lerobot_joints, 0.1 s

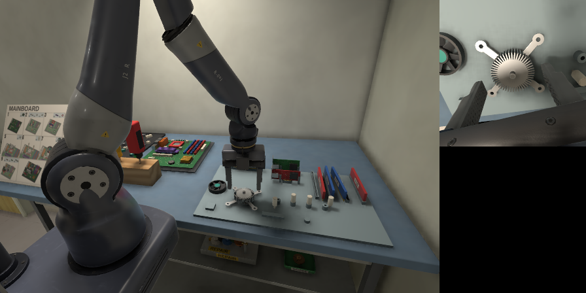R joints 43 32 110 0 38 -50, 316 -239 62, 0 1 -100, 12 -99 -1, 72. Torso joints 539. Base. Camera -183 -334 424, 86 28 -42, 27 -96 -7
{"j1.pos": 43.2, "j2.pos": 32.2, "j3.pos": 109.8, "j4.pos": 0.4, "j5.pos": 38.3, "j6.pos": -50.4, "grip.pos": 66, "t1.pos": 539.3, "forward.pos": 0.0, "left.pos": 0.0, "turn_left.pos": 0.0}

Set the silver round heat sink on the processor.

{"j1.pos": 43.2, "j2.pos": 32.4, "j3.pos": 109.9, "j4.pos": 0.2, "j5.pos": 38.0, "j6.pos": -50.1, "grip.pos": 66, "t1.pos": 539.3, "forward.pos": 0.0, "left.pos": 0.1, "turn_left.pos": 0.0}
